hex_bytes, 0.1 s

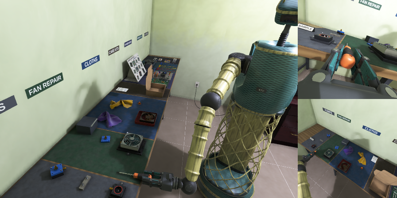R 35 842 620, -98 6 21, 21 1 98, 31. Base. Camera 858, 3 48 88, 100 -6 0

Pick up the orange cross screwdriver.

82C7FF7F8800800800FFF800800800
